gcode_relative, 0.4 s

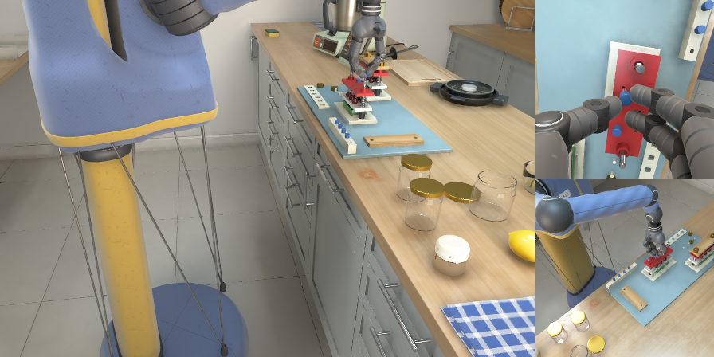R 717 -53 1096, 0 0 -100, -98 20 0, 4, tips 0 -14 176, 15 14 178, -15 11 177. Base. Camera -206 -1273 1518, 37 79 -48, 91 -42 0

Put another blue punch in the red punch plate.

G91 G1 X1.8 Y1.5 Z-12.1 A0.0 B0.0 C0.0 S0.0
